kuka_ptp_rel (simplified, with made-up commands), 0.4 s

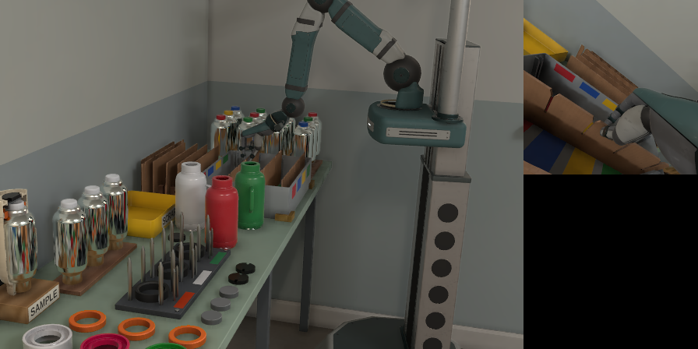R joints 9 44 130 -39 7, 539 -60 110, 16 5 -99, 96 -26 14, 0, tips 15 40 124, 17 56 125, 7 45 63. Torso joints 718. Base. Camera 312 2149 689, 8 -96 -27, -100 -9 4

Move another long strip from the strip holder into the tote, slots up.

PTP_REL {A1 0.01, A2 -0.03, A3 0.05, A4 -0.03, A5 -0.01}
GRIP(10.0)
SET_thumb({thumb_x 0.1, thumb_y -11.1, thumb_z 0.3})
SET_index({index_x -0.9, index_y 9.0, index_z 0.4})
SET_middle({middle_x 0.0, middle_y 0.0, middle_z 3.7})
